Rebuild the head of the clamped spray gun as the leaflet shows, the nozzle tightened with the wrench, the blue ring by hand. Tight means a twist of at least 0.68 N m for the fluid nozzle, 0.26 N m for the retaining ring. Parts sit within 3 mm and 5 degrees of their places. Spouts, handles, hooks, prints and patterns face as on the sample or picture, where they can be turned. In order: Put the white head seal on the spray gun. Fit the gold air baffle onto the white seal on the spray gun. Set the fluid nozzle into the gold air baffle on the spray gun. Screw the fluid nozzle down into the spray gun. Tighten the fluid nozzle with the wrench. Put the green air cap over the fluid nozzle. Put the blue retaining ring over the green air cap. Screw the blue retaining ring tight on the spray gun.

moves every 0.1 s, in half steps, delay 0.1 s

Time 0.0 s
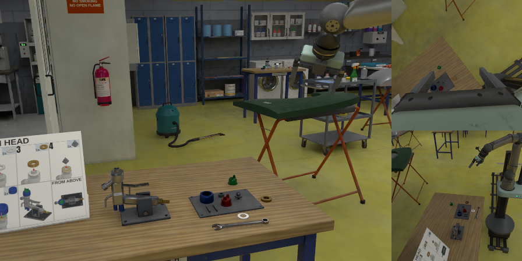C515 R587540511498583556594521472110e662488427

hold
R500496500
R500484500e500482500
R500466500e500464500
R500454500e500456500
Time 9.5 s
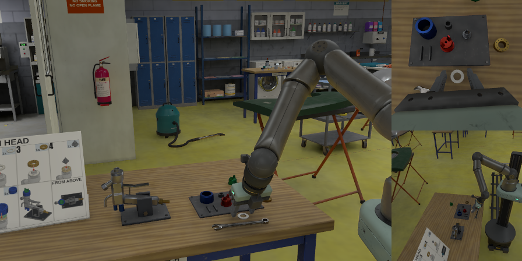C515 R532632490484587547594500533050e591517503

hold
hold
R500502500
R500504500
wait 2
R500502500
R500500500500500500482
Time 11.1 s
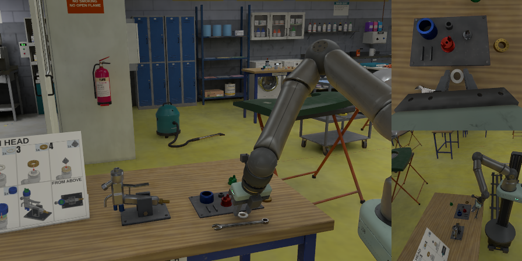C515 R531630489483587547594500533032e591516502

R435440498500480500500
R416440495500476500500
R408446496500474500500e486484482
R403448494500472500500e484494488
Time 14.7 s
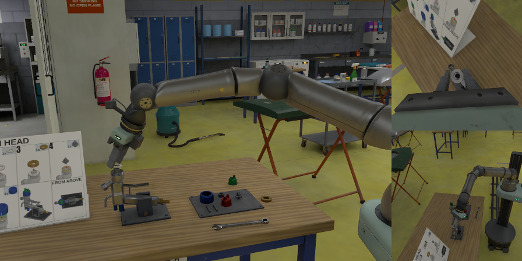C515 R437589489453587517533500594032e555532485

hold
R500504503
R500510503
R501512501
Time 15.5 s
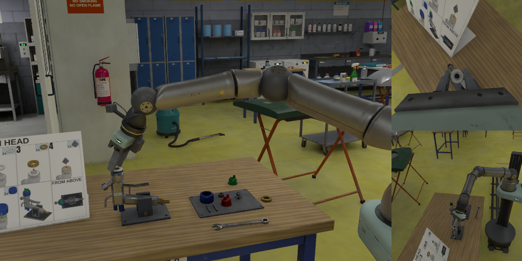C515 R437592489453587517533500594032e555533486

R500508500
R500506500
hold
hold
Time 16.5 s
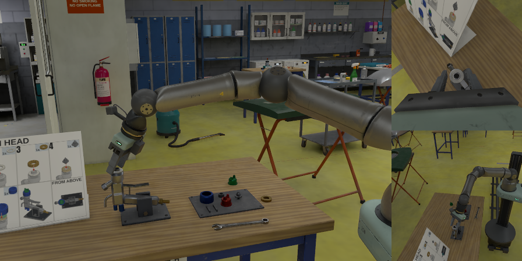C515 R437594489453587516533500594046e554533486

hold
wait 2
R504484501
R514472502500500500506
R549482511500502500500
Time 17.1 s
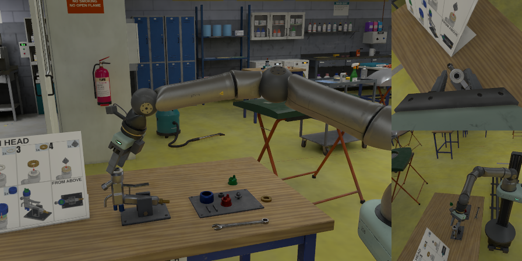C515 R437593489453587516533500594046e555533486

R582500519500504500500
R599518524500504500500e584466553
R602530521500504500500
R600534522500504500500
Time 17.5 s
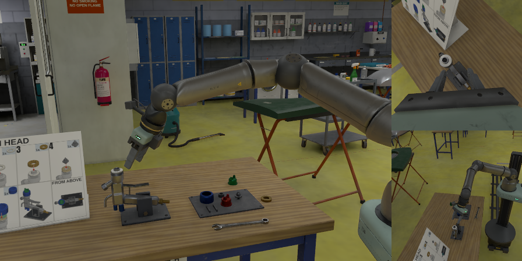C515 R450591492453587518535500594052e569525494

R600534522500504500500
R600536522499504499500e578482529
R600536522499504499500
R600534522499504499500
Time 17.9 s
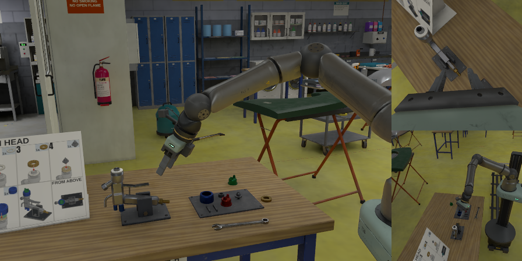C515 R473598497453586519538500593052e587518502

R599534521499504499500e576484514
R599534521500504500500e574488513
R600534522500504500500e574490510
R600534522500504497500e576494508
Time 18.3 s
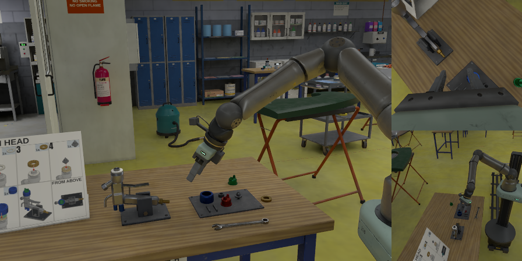C515 R498607502454586520541500591052e604515505

R599536524499504499500e575498505
R600536522500504500500e578500502
R600534522500504500500e579504501
R599534521500504500500e581508499
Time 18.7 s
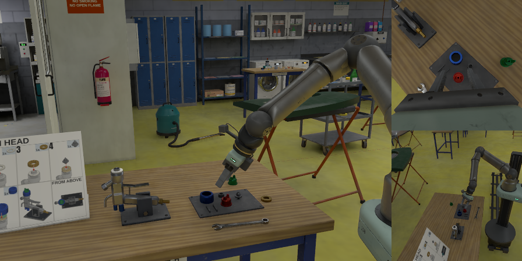C515 R521615507455587522544500590052e622514506

R600534522500506500500e582512495
R596534521e582514492
R589532520499504499500e576514490
R569524516
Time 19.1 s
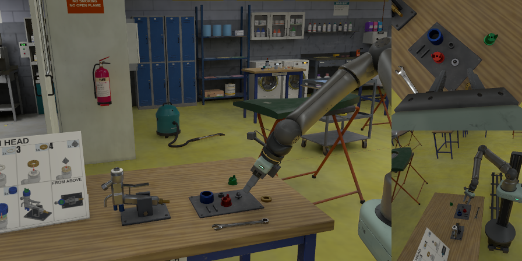C515 R543622512455586523547500588052e641516506

R543514509501502499500
R522508506
hold
hold
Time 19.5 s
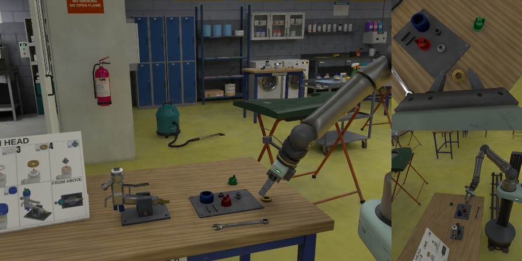C515 R554626515456587524548500587052e650518504

hold
hold
R501514501
R502528504
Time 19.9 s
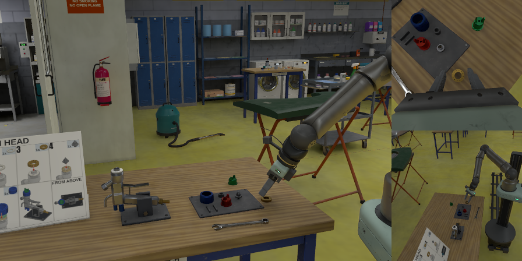C515 R554626515457587524548500587052e649518504

R502530504
R501524501
R500514500
hold
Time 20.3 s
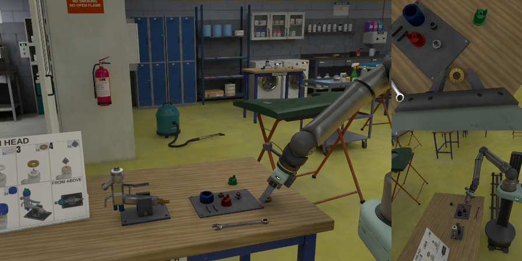C515 R554632515457587524548500588052e650524507

hold
hold
R500500500500500500460
R500500500500500500460
R500500500500500500463
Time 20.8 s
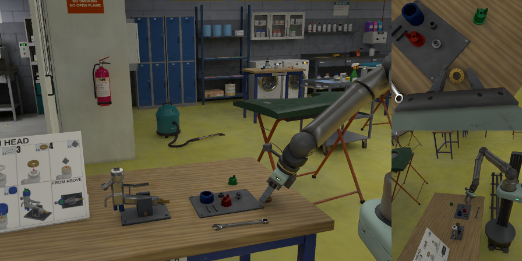C515 R554632515457587524548500588037e650525507

hold
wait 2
R496486499
R487470497
R458460490e466468496
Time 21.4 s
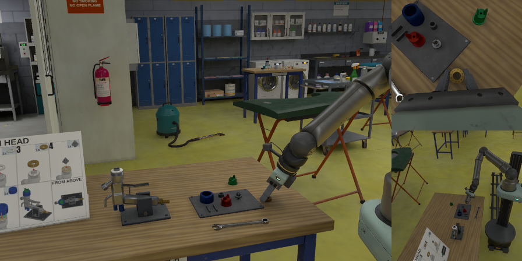C515 R554631515457587524549500587034e650523507

R428454484e442472502
R412456481500498500500e427474504
R407460479e421480505
R405464480e419486503
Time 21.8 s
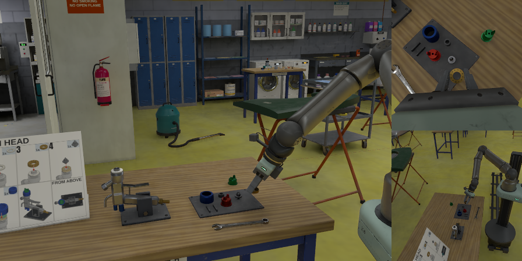C515 R543623513457587524548500588034e638517506

R404464479e419488501
R405462477e422490498
R405462480e425494495
R405462480500498500500e426498493
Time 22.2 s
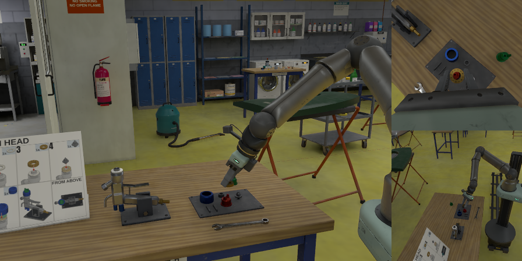C515 R519614507456587524548500588034e620514507

R405462477e427500492
R407464479e424504489
R405464480e426508487
R404462479500498503500e428510484
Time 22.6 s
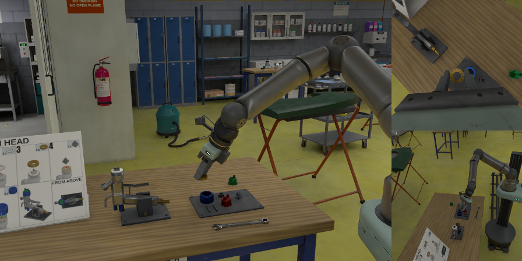C515 R498605503457587523547500588034e603514505

R407462479e430512483
R407462479e427516480
R405464480e425518476
R405464480e423520472
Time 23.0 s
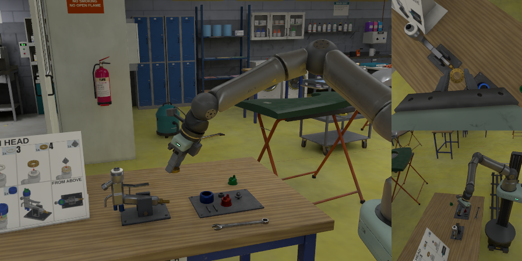C515 R476597498456587523546500589034e586517501

R405462480500498500500
R405462477
R405466477
R407476479
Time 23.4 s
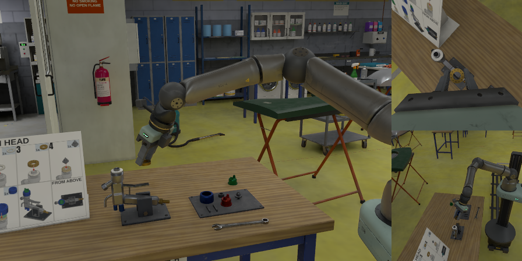C515 R455589493456587522546500589034e569522493

R414490482
R446512489501500501500
R479524497
R497516503
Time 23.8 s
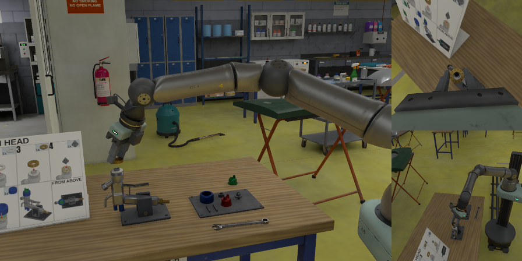C515 R438587489456587522545500589034e553529483

R500506500
hold
hold
hold
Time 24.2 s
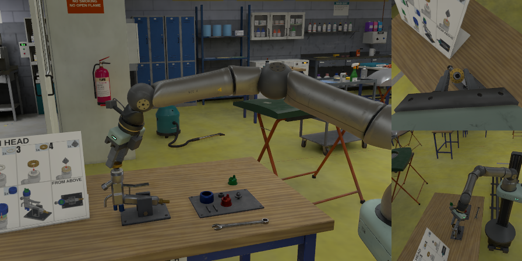C515 R437589489456587523545500589034e553530483

R501504501
R501510501
R500512500
R501512499
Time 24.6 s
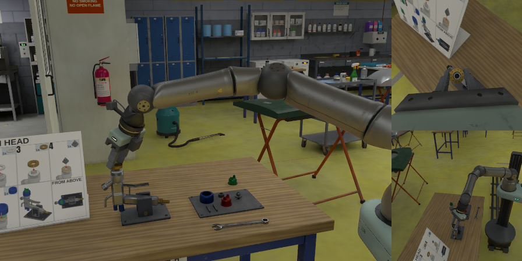C515 R437590489456587523545500589034e553530483

R501512499
R500510500
R500506500
hold
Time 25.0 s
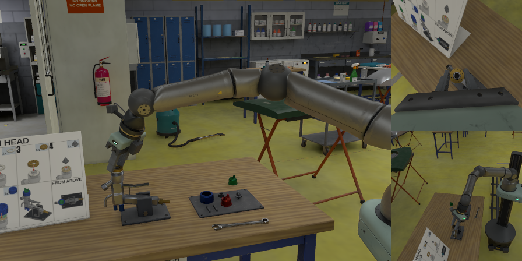C515 R437593489455587523545500589034e553531483

hold
R500502500500500500516
hold
R500500500
hold
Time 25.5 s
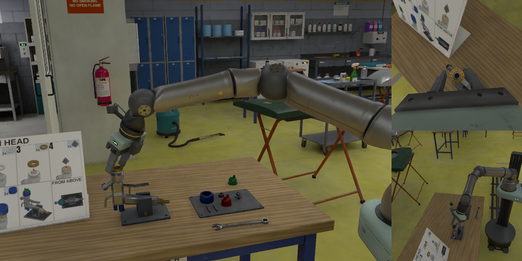C515 R437593489455587523545500589050e553531484

hold
hold
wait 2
R503486500
R513472503500498500480
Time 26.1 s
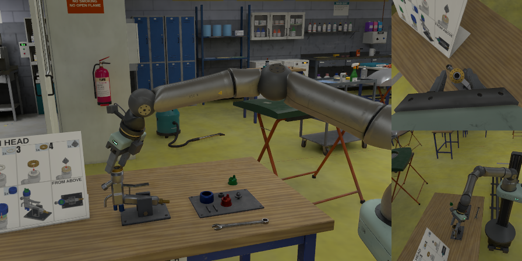C515 R437593489455587523545500589050e553531484

R546480511e542476532
R578498521500498500500e570468551
R594514524e583466555
R598526523499498499500
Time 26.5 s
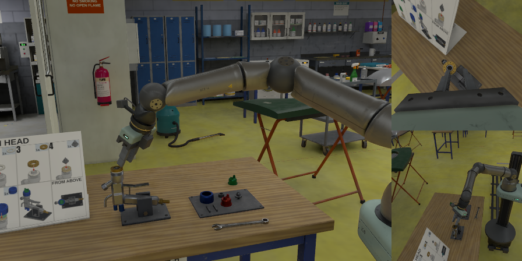C515 R444589491455586523545500590030e562526490

R598532523499496499500
R598532523
R598532523500498500500e581482532
R596534524500498500500e581488529
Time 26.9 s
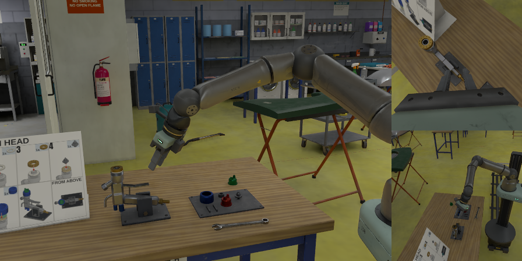C515 R466595496454586521543500590030e581519499

R598532525499498499500e581486524
R598530523499496499500e580486518
R596532524e580490515
R596532524500498500500e580492512
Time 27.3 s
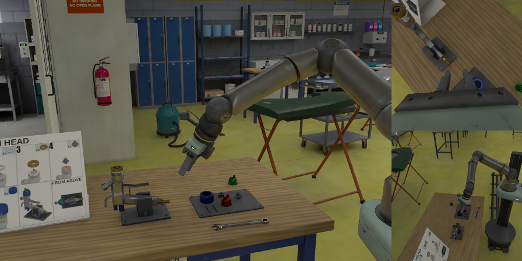C515 R491603502454586520541500591030e599516505

R596532524500498500500e580494509
R596532524501498499500e580498507
R596532524501496499500
R596532524
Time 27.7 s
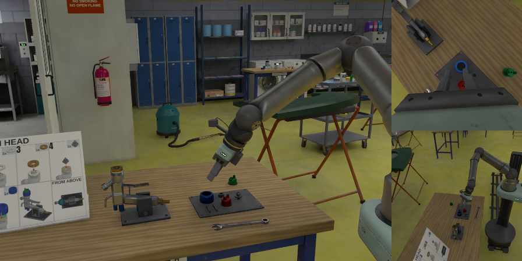C515 R510609506453586520539500592030e618514507

R592534523499498499500e579506498
R583538521499498499500
R557534514500498500500
R529528507
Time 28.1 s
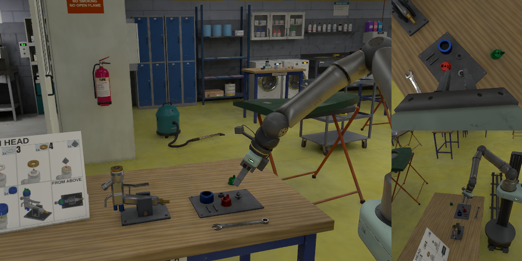C515 R533617512453587519537500593030e635516506

R509518502
R501506501
hold
R500500500
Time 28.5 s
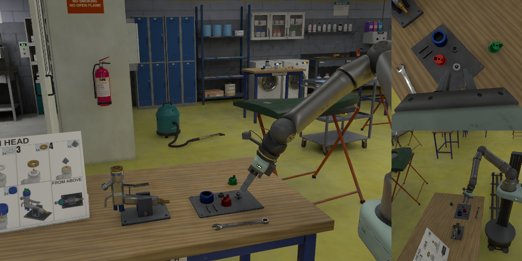C515 R537621513453586519537500593030e638518507

hold
hold
R489504503500502500500
R478510510500504500500
R472520513500506500500
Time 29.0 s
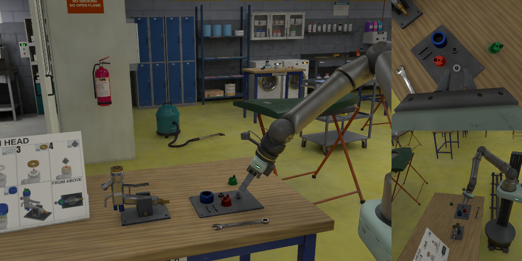C515 R535622514453586519538500593030e637519508

R475526510500506500500
R485524505e488534516
R496520502
hold
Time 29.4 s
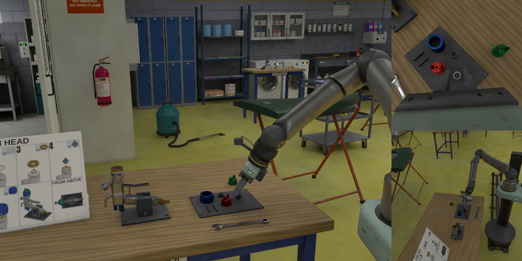C515 R531627515454587520540500591030e632525511

R500504500
hold
R500500500
R500500500500500500470
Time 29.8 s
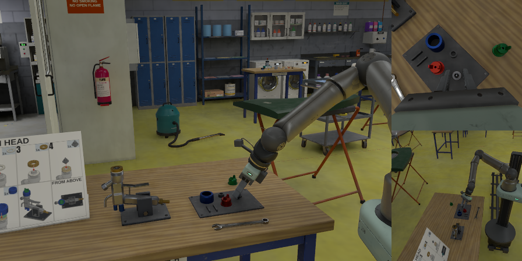C515 R531628515454586520540500591030e632527512

hold
R500500500
hold
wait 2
R499484499
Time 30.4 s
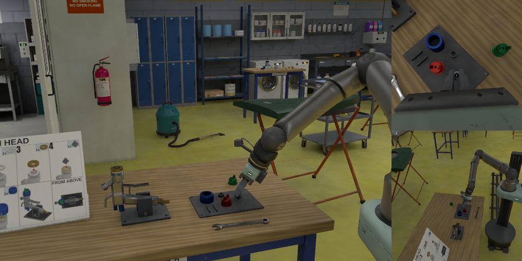C515 R531628515454586520540500591011e632527512

R493464496500498500500
R468448491500490500500
R440438484500480500500e459456483
R418442475500472500500e450474490
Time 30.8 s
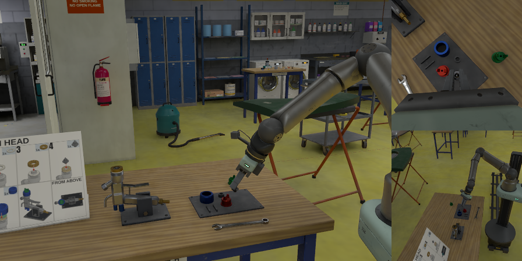C515 R528621514453586519537500593011e630520509

R409452473500468500500e446496500
R405458472500468500500e445516507
R403458470499468501500e446530513
R405458472499468501500e443538513
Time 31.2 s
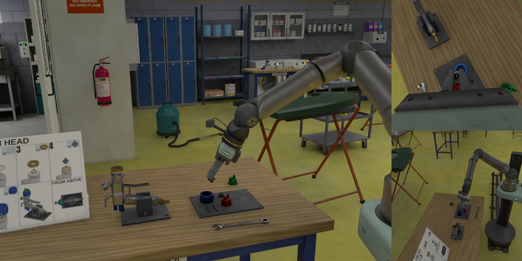C515 R508610509451587508515500599011e618518509

R405458472500468500500e437542511
R406458470501468501500
R406458470501468501500
R405460472500468500500
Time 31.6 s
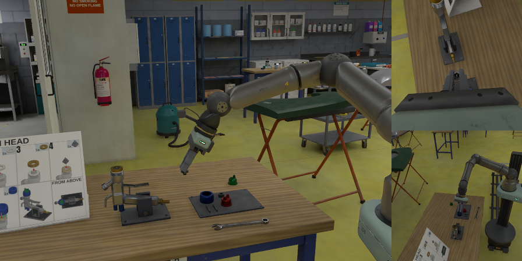C515 R484599501450586494487500599011e604527511

R405460472500468500500
R408458471501468501500
R408458471501468501500
R406460473501468501500
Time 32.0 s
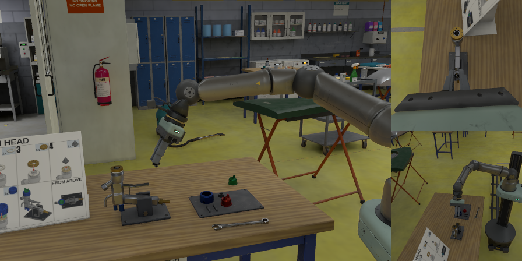C515 R463590495454587481463500593011e584535507

R408462474501468501500
R419472476499472501500
R431484481500478500500
R441494485501482501500
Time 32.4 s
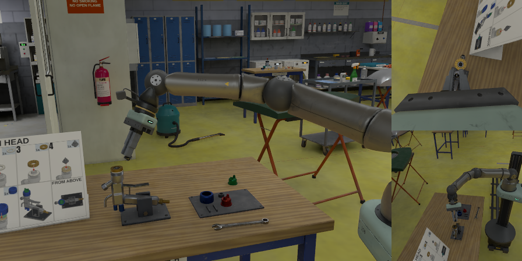C515 R444583489459586470442501582011e560541494

R464512489501488501500
R486526498
R496516504
R499506501
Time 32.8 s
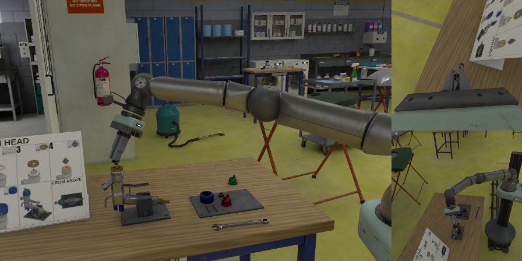C515 R438586487461586468436500577011e547545482

hold
hold
hold
hold
R500504500
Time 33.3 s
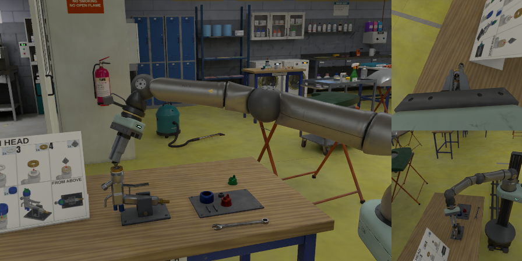C515 R438586487461586468437500577011e547546482

R500508500
R500510500
R500510500
R501510501
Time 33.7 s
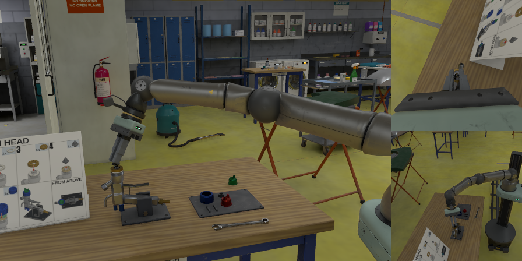C515 R437587487461586468437500577011e547546482

R501510501
hold
hold
R500502503500516500500
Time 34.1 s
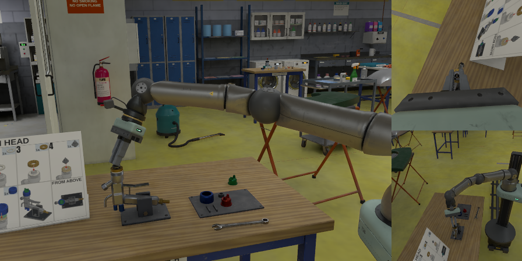C515 R438589487461586468437500577011e548547483

R500502503500536500500
R499500504500552500500
R499500504501562499500
R500502506500566500500
